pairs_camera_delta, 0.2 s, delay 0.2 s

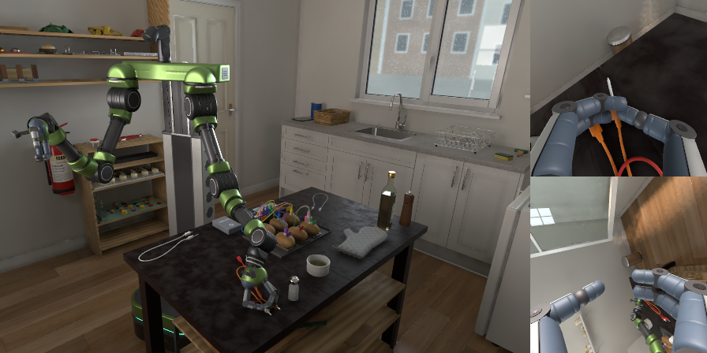R -757 -77 1186, 35 75 -56, -19 64 74, 34, tips 0 -26 129, 12 24 131, -12 25 131. L 0 437 1146, 32 85 -42, -94 35 -2, 0, tips 0 6 126, 12 1 125, -12 -13 130. Base. Camera 1549, 2 -95 -32

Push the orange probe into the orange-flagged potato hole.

R: grip=+1 thumb thumb_x=+0 thumb_y=+0 thumb_z=+0 index index_x=+0 index_y=+0 index_z=+0 middle middle_x=+0 middle_y=+0 middle_z=+0 | L: position x=+0 y=-1 z=+0 rotation rx=-0.2 ry=+0.3 rz=+0.1 thumb thumb_x=+0 thumb_y=-15 thumb_z=-10 index index_x=+0 index_y=+6 index_z=-5 middle middle_x=+0 middle_y=+20 middle_z=-12 | base forward=+0 left=+0 turn_left=+0.0
